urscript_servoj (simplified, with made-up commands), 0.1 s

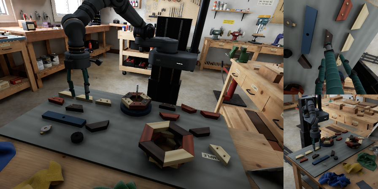R joints 65 -44 50 82 -15 57 -13, 536 -297 102, -1 1 -100, -40 -92 -1, 68. Torso joints 851. Base. Camera 1058 161 459, -85 -26 -47, -33 94 8
servoj([1.1298, -0.7624, 0.8727, 1.4270, -0.2553, 0.9940, -0.2259])
rq_move(120)
set_torso([0.851])
set_base([0.000, 0.000, 0.0000])

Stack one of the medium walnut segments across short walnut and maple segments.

servoj([1.0676, -0.6577, 0.9948, 1.2599, -0.2726, 1.0281, -0.3701])
